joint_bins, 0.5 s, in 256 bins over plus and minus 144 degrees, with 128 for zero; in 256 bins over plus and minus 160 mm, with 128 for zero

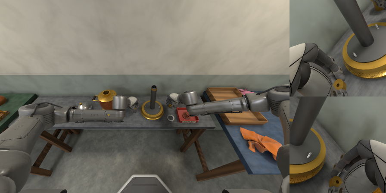R joints 65 60 -101 108 16 -35 85, 637 -198 64, 5 2 -100, 92 39 5, 17, tips 16 33 134, 25 65 135, 7 67 135, -11 62 131. L joints 52 45 -81 113 18 -60 74, 599 74 67, 5 -2 -100, -92 39 -5, 16, tips 16 -34 134, 26 -65 135, 7 -68 135, -11 -61 131. Torso joints 705. Base. Head 0 46. Camera 136 -1 685, 69 0 -72, 0 -100 0

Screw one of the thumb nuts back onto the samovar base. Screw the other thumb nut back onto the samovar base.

131 123 128 130 130 122 130 4 128 131 127 127 126 127 128 128 128 128 128 128 133 120 128 121 132 126 127 4 128 128 128 128 128 128 128 128 128 128 128 128 128 128 128 128 128 128
